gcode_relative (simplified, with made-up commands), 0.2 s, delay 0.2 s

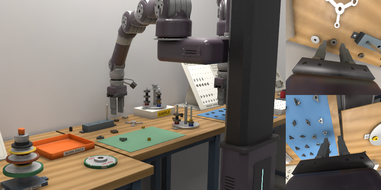R 204 -361 90, 0 0 -100, 0 100 0, 30. L 544 21 50, 0 0 -100, -17 99 -1, 43. Base. Camera -811 1201 446, 70 -70 -17, -71 -71 0

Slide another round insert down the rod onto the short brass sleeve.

T2 G91 G1 X0.2 Y0.6 Z-3.0
